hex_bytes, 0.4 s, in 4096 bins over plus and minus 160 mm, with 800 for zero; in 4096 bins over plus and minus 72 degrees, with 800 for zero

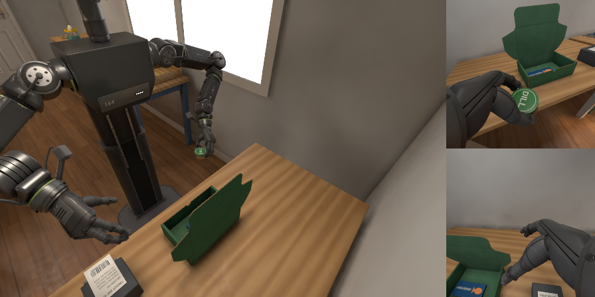R -216 411 244, 56 74 38, 56 0 -83, 81, tips 13 -11 103, 20 89 104, 5 90 105, -8 34 56, -18 33 51. L -82 621 694, -38 83 -41, -73 0 68, 50, tips 12 -7 105, 20 -69 105, 5 -70 105, -8 -34 48, -18 -34 44. Base. Camera 1563, 2 65 76, 100 -3 0

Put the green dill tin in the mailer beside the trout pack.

82180781B8017FA8010008008008008008008008008008008008008008008008007DF7F37F67FF8037FF9018008008008008008008008008008017F57F180080080080A8167FE
